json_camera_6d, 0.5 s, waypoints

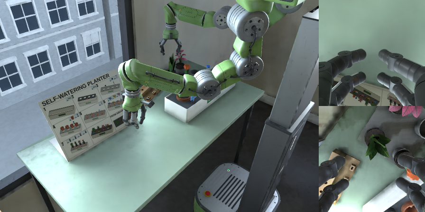R 68 -335 1621, 1 79 61, 100 -3 2, 70, tips 19 -43 147, 18 43 146, -18 43 147, -18 -43 146. L -103 71 1125, 1 79 61, -45 55 -71, 16, tips 19 16 147, 18 -16 146, -18 -16 147, -18 16 146. Base. Camera 1744, 0 -79 -61
{"right": {"position": [0.068, -0.335, 1.621], "rotation": [-0.034, -0.609, 0.792, 0.999, -0.029, 0.020], "gripper": 0.070, "thumb": [0.019, -0.043, 0.147], "index": [0.018, 0.043, 0.146], "middle": [-0.018, 0.043, 0.147], "ring": [-0.018, -0.043, 0.146]}, "left": {"position": [-0.103, 0.071, 1.125], "rotation": [0.895, 0.268, -0.357, -0.446, 0.547, -0.709], "gripper": 0.016, "thumb": [0.019, 0.016, 0.147], "index": [0.018, -0.016, 0.146], "middle": [-0.018, -0.016, 0.147], "ring": [-0.018, 0.016, 0.146]}, "base": [0.000, 0.000, 0.000]}

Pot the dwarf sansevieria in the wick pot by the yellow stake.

{"right": {"position": [0.078, -0.281, 1.665], "rotation": [-0.042, -0.610, 0.792, 0.999, -0.028, 0.031], "gripper": 0.070, "thumb": [0.019, -0.043, 0.147], "index": [0.018, 0.043, 0.146], "middle": [-0.018, 0.043, 0.146], "ring": [-0.018, -0.043, 0.146]}, "left": {"position": [-0.103, 0.070, 1.125], "rotation": [0.895, 0.267, -0.357, -0.446, 0.547, -0.708], "gripper": 0.016, "thumb": [0.019, 0.015, 0.146], "index": [0.018, -0.015, 0.146], "middle": [-0.018, -0.016, 0.147], "ring": [-0.018, 0.016, 0.146]}, "base": [0.000, 0.000, 0.000]}
